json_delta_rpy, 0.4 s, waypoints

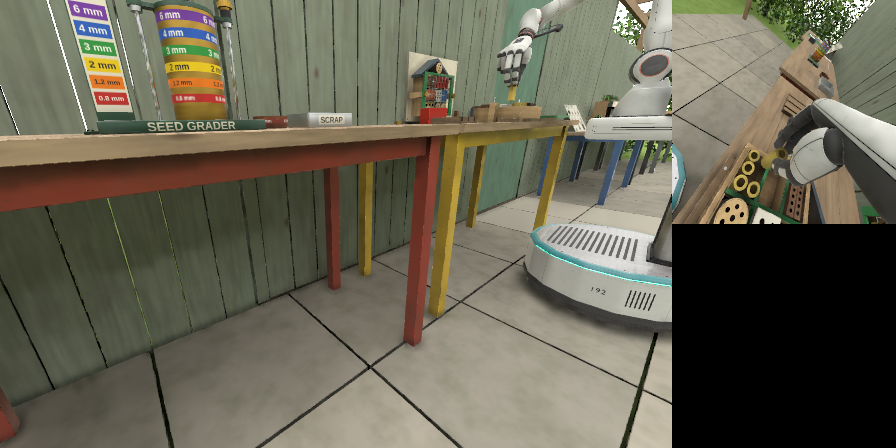R 472 186 967, 0 1 -100, 9 100 1, 18, tips 22 47 176, 34 86 178, 9 87 178, -14 60 80, -31 59 72. Base. Camera -13 1714 807, 70 -63 -33, -68 -74 -2

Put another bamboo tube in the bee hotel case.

{"arm": {"position": {"x": -3.2, "y": -1.8, "z": -21.2}, "rotation": {"roll": 0.3, "pitch": -1.0, "yaw": 0.5}, "grip": 0.02, "thumb": {"thumb_x": 3.0, "thumb_y": 28.0, "thumb_z": -10.0}, "index": {"index_x": -2.1, "index_y": -13.1, "index_z": -4.3}, "middle": {"middle_x": -0.7, "middle_y": -13.5, "middle_z": -5.5}, "ring": {"ring_x": -0.2, "ring_y": 0.3, "ring_z": -0.5}, "little": {"little_x": 0.6, "little_y": -0.2, "little_z": 0.6}}, "base": {"forward": 0.1, "left": 0.2, "turn_left": 0.0}}
